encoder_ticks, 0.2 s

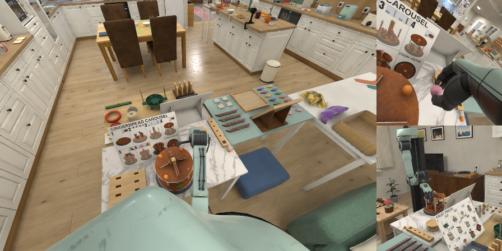R joints -52 8 110 1 -80 -1, 393 442 181, 1 1 -100, 59 81 1, 28, tips 20 33 148, 31 81 150, 8 80 150, -14 50 69. Torso joints 743. Base. Head 54 50. Camera 75 63 939, 38 52 -77, 81 -59 0
1452,2144,3298,2057,1133,2031,28,20,33,148,31,81,150,8,80,150,-14,50,69,743,0,0,2048,2659,2617

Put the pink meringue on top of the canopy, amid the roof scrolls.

1393,2113,3400,2025,1055,2079,13,20,42,146,30,77,149,8,75,148,-14,50,69,743,0,0,2048,2659,2617
